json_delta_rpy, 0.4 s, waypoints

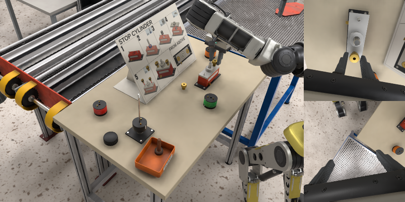R 402 -32 1092, 0 0 -100, 0 100 0, 110. L 391 291 889, 0 0 -100, 82 58 0, 32. Base. Camera -681 773 1699, 72 -12 -68, -17 -99 0

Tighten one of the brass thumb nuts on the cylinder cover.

{"right": {"position": {"x": 0.0, "y": -0.2, "z": 0.1}}, "left": {"position": {"x": 0.0, "y": -0.1, "z": 0.0}, "rotation": {"roll": 0.0, "pitch": 0.0, "yaw": 51.2}}, "base": {"forward": -0.2, "left": 0.0, "turn_left": 0.0}}
